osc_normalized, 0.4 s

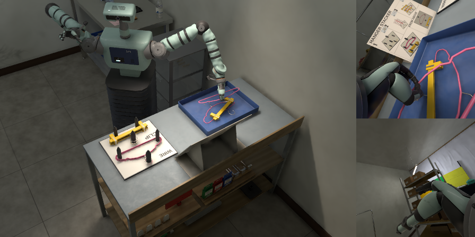R 406 -178 1411, 80 60 -6, 54 -67 51, 81, tips 13 -10 103, 18 89 104, 3 90 105. L 193 664 920, -2 12 -99, -96 -26 -1, 0, tips 15 -32 90, 16 -44 91, 6 -38 53. Base. Camera 1881 590 2349, -71 -9 -69, -14 99 2

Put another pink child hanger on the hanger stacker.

[0.000, 0.000, 0.000, 0.000, 0.000, 0.000, -1.00, 0.000, 0.000, 0.000, 0.000, 0.000, 0.000, 0.000, 0.000, 0.000, 0.007, -0.008, 0.006, 0.000, 0.000, 0.000, 0.99, 0.000, 0.000, 0.000, 0.000, 0.000, 0.000, 0.000, 0.000, 0.000, 0.000, 0.000, 0.000]
